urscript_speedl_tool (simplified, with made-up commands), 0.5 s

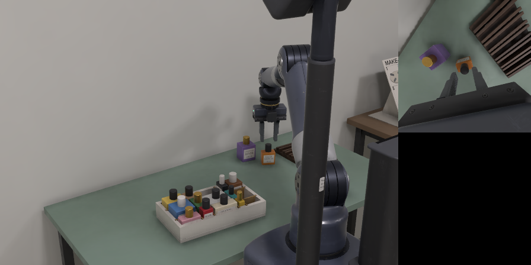R 233 797 1801, 0 100 0, 100 0 10, 37. Base. Camera 899, -1 39 92, 100 2 0

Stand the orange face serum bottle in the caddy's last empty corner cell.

speedl(in_tool([0.003, 0.001, 0.059, 0.00, 0.00, 0.00]), a=5)
rq_move(170)
set_base([0.000, 0.000, 0.000])
